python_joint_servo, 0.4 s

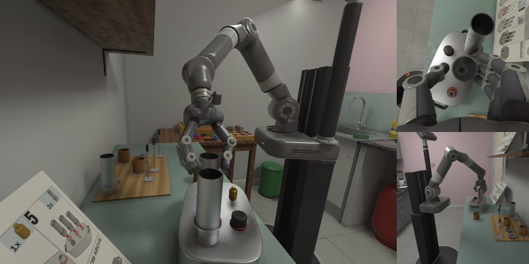R joints 6 31 54 108 -3 44 3, 423 452 229, -15 53 -83, 94 33 4, 62, tips 0 -44 176, 30 41 178, 0 42 178, -30 41 178. Torso joints 742. Base. Camera 446 896 419, 2 -97 -24, -100 -3 4
arm.servo_j([0.100, 0.543, 0.941, 1.879, -0.046, 0.773, 0.050])
arm.gripper.move(0.062)
arm.move_thumb(0.000, -0.044, 0.176)
arm.move_index(0.030, 0.041, 0.178)
arm.move_middle(0.000, 0.042, 0.178)
arm.move_ring(-0.030, 0.041, 0.178)
torso.move(0.742)
base.move(0.000, 0.000, 0.000)

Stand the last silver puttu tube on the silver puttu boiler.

arm.servo_j([0.118, 0.494, 0.961, 1.835, -0.048, 0.867, 0.036])
arm.move_ring(-0.030, 0.042, 0.178)
